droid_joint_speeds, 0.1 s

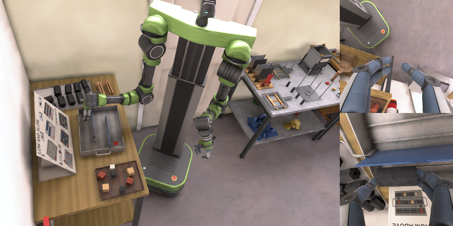R joints 46 -4 112 -48 -104 -85, 269 -558 90, 3 -22 -98, 87 49 -8, 73, tips 0 -45 145, 12 46 146, -12 46 146. L joints -14 -21 140 -36 -97 -128, 340 222 156, 0 0 -100, 64 77 0, 21, tips 0 20 146, 12 -18 146, -12 -19 147. Torso joints 708. Base. Camera 1253 71 1484, -65 -6 -76, -27 95 16

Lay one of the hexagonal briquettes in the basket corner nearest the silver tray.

[0.05, -0.02, -0.19, 0.12, 0.14, 0.12, 0.54, 0.000, 0.000, 0.000, 0.000, 0.000, 0.000, 0.000, 0.000, 0.000, 0.00, 0.00, 0.00, 0.00, 0.00, 0.00, 0.84, 0.000, 0.000, 0.000, 0.000, 0.000, 0.000, 0.000, 0.000, 0.000, 0.000, 0.000, 0.000, 0.00]
